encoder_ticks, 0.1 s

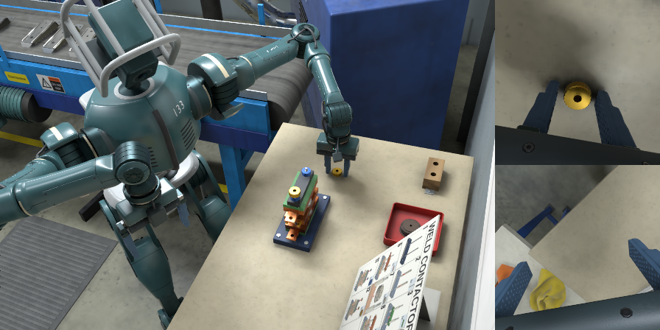R joints 127 42 -99 107 -59 97 -115, 385 -158 277, 0 0 -100, 0 100 0, 110. L joints 96 95 -110 122 -98 79 -30, 309 420 14, 0 0 -100, -85 -53 0, 42. Torso joints 366. Base. Camera 1063 -327 1076, -62 37 -69, 59 80 -11
3494,2522,923,3270,1377,3155,745,110,3139,3133,802,3439,937,2944,1701,42,366,0,0,2048

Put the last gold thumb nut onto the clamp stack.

3494,2522,923,3269,1377,3155,745,110,3139,3134,802,3439,936,2944,1701,2,366,0,0,2048
